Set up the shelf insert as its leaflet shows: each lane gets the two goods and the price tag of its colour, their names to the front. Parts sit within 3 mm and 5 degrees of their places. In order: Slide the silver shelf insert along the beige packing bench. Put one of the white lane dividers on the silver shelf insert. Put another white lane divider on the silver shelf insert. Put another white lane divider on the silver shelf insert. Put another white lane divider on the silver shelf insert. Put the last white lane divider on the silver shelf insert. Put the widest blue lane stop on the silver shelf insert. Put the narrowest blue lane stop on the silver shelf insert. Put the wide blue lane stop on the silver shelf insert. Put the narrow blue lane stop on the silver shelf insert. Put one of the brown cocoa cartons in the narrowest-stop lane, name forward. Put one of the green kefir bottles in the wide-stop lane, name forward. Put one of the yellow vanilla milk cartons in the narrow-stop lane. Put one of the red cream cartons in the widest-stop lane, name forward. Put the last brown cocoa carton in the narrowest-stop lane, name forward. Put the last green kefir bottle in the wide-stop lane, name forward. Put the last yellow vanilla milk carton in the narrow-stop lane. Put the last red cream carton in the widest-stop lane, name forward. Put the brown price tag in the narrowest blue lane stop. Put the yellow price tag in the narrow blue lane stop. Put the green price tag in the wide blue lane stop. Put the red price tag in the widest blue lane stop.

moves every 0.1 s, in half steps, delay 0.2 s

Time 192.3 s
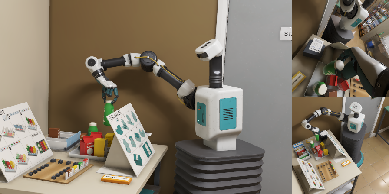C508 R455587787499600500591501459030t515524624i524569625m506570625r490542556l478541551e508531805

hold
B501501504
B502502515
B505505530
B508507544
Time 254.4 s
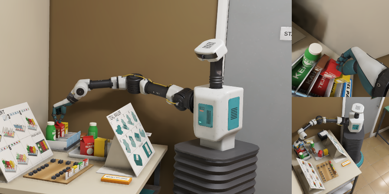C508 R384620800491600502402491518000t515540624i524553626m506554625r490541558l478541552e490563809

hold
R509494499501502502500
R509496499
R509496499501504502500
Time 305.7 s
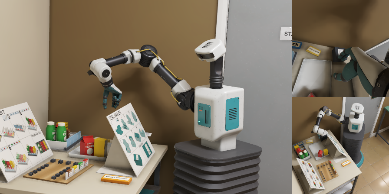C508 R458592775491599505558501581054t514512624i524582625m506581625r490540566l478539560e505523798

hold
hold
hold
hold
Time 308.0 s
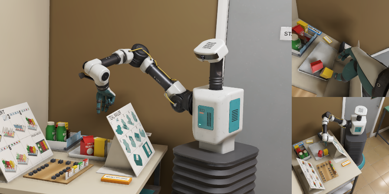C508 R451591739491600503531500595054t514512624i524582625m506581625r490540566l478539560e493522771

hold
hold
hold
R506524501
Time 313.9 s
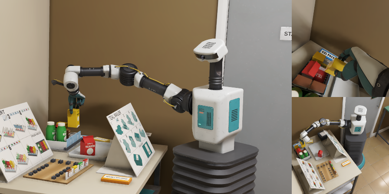C508 R404606802493599514521487597034t515521624i524570625m507570625r490542556l478542551e481549781

R501508513
R506498501503498501500
hold
R506494498
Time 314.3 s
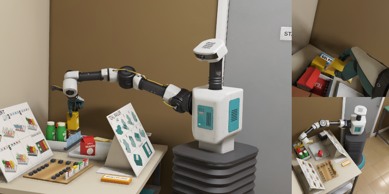C508 R402611808493597522518480596034t515521624i524570625m507570625r490542556l478542551e480552781

hold
hold
R506494498
hold
hold
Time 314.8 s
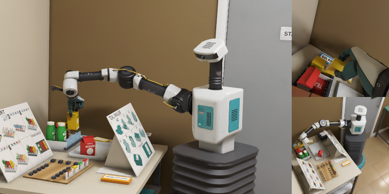C508 R402611808493597522518480596034t515521624i524570625m507570625r490542556l478542551e480552781

hold
R501498502
R498504504
R498512504
R501518502
R503518501500500500500
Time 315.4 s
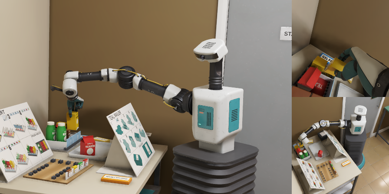C508 R402611808493597522518479596034t515521624i524570625m507570625r490542556l478542551e479553779

R507518500
R506514498
R507510496
R507506496498500501500
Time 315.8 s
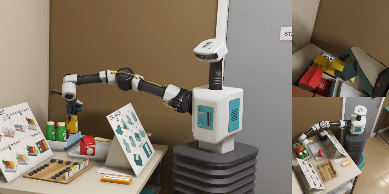C508 R401616808494597522518479596034t515521624i524570625m507570625r490542556l478542551e478555778

R506504498
R507502503496500500500
R507502507494500502500
R508508512489500502500
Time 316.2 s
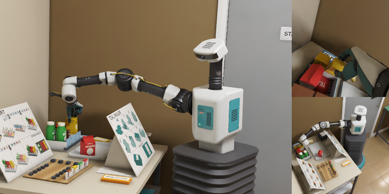C508 R401619808493598521518480596034t515521624i524570625m507570625r490542556l478542551e478556778

R509514513485500502500
R510518515483500504500t500517496r500501500
R508518516483500504500
R508518516485500502500
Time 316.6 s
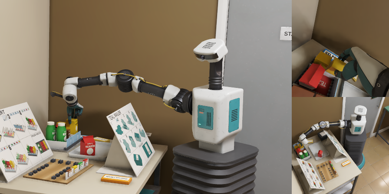C508 R401622810493599514518488598034t515521624i524570625m507570625r490542556l478542551e479558781

R508514512488500503500
R508508505492500503500
R508502502
R507498500
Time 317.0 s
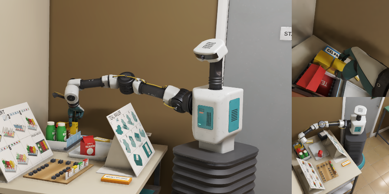C508 R401627812491600503518499598034t514521624i524570625m507570625r490543556l478542551e480561786

R506498498
R508498497
R509500499
hold
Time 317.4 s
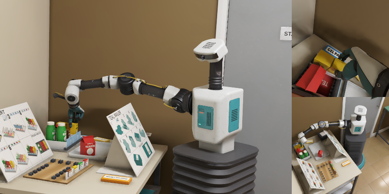C508 R401628813490600501518500598034t514521624i524570625m507570625r490543556l478542551e480562786

hold
R507494500
hold
hold
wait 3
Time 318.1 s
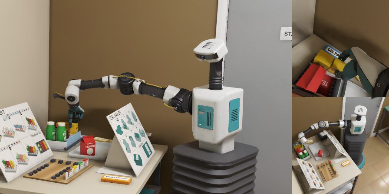C508 R401628813490600502518500598034t514521624i524570625m507570625r490543556l478542551e480562786

hold
Rt502518496
Rt502512498i500495499m499494498
Rt500504500i500498500m500498500
Rt500499500i500501500m500501500
Rt500497500i500503500m500504500
Rt500496500i500507500m500507500
Rt500495500i500507500m500507500r500497503l500500503
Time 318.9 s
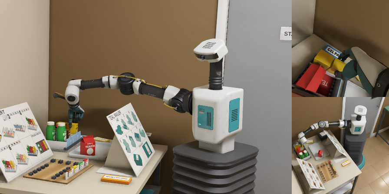C508 R401628813490600502518500598036t514519624i524570625m506571625r490543556l478542551e480562786

Rt501497500r500498506l501498505
Rt501500500r500499505l501498506
R506490498r500500503l500499503
R506470498r500500502l500500502
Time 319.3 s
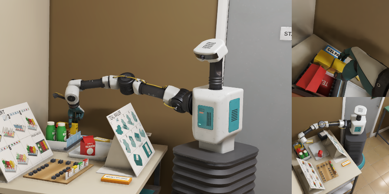C508 R401628813490600502518500598049t514514624i524578625m506578625r490540559l478541554e480562786

R506454498r500500502l500500502
R509464499r500500502
Rr500500502
Rr500500502l501499501
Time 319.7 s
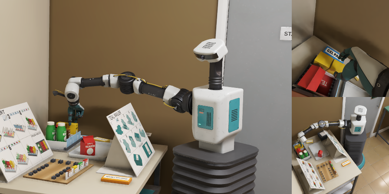C508 R401623813490599501518500598048t515515624i524578625m506579625r490540563l478540558e481560786

Rr500500502
hold
R506496498
R508496497
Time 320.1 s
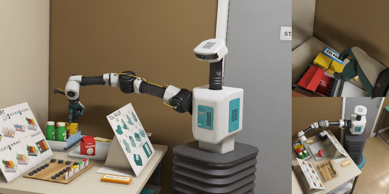C508 R401622813490600501518500598048t515515624i524578625m506579625r490540566l479539559e481559787

hold
R509496499
hold
hold
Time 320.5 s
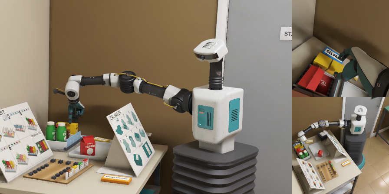C508 R401622813490600502518500598048t515515624i524578625m506579625r490540566l479539559e481559787

R507494493t500501500i500499500m500499500
R509486470502494499500t500512500i500488500m500488500
R511476443504488495500t500512500
R518476420505482492500t500512500i500488500m500487500
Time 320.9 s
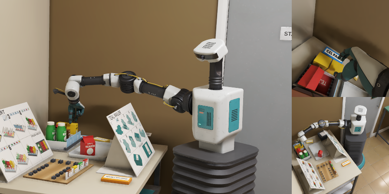C508 R401622812490600502518500598046t515516624i524577625m506578625r490540566l479539559e481559787

R524482407505478492500t500509500m500494500
R530486402505474492500t500504500i500495500m500494500
R536490404503474493500t500503500
R541492405502472496500t500504499i499496499m500496499
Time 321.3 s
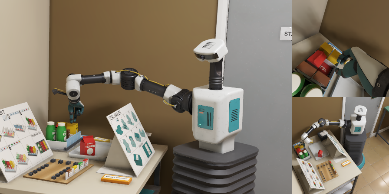C508 R405618792495600505501495600017t515531625i524563626m506563626r490540566l479539559e483554787

R545492407502472496500t500501500i500499500m500499500
R549492409502470496500
R553492412502470496500m500501500
R556494412501470497500
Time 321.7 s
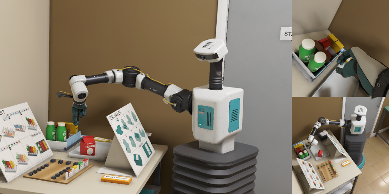C508 R413617775497600506483493598012t515533624i524560625m506560625r490540566l479539559e484552789

R559496415499470498500
R559496422499470498500
R556500428499470498500
R548508441500472500500
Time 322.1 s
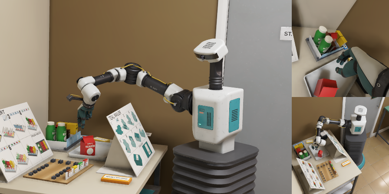C508 R425617757497600507462493592013t515532625i524561626m506561625r490540566l479539559e486548788

R536514456500476500500
R520508475497486499500
R509500492497496499500
hold
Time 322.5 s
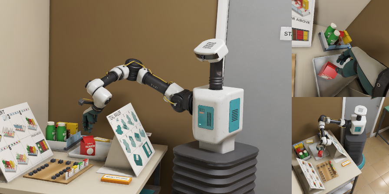C508 R434619745496600506444493583013t515532625i524561626m506561625r490540566l479539559e486542785

hold
R502496499
hold
R499496498
R496496498
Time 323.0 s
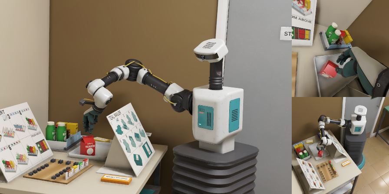C508 R434619745496600505444493583013t515532625i524561626m506561625r490540566l479539559e486543786

hold
hold
hold
R503516501
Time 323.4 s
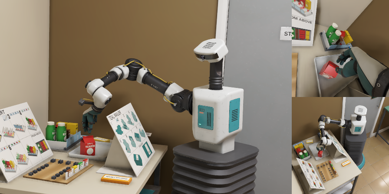C508 R433619745496600505444493583013t515532625i524561626m506561625r490540566l479539559e486542785

R503534501
R502538499
R502528499
R503512498
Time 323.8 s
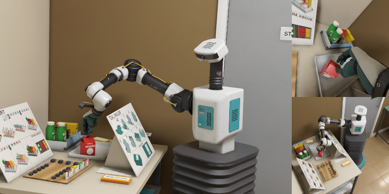C508 R433624745496600505444493583013t515532625i524561626m506561625r490540566l479539559e485543784

hold
hold
hold
Rt500506500i500494500m500495500
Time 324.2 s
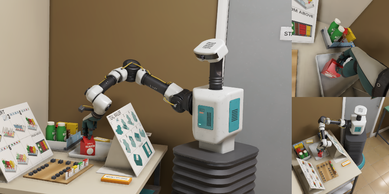C508 R433627745496600505444493583013t515532625i524561626m506561625r490540566l479539559e484543782

hold
Rt500506500i500494500m500495500
Rt500506500i499494500m500495500
Rt500501500m500495500
R503498501t500505498i499497499m500498499
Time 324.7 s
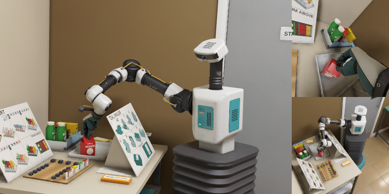C508 R433627745496600505444493583003t515537625i524555626m506556625r490540566l479539559e484543782

Rt501510496i499496497m499497497r500500498l500500499
Rt501511496i499497498r500500497l500500498
Rt501513496i499495498m499495498r500500497l500500497
Ri499493498m500493498r500500497
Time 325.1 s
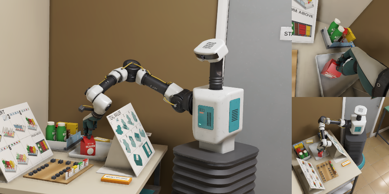C508 R433627745496600505444493583001t515538625i524553626m506554625r490540566l479539559e484544783

Rt502514496r500500497l501501498
hold
Rt502517495i498493498m499493497r500501498l500501498
Rt502518494i497492497m499492496r500501498l500500498
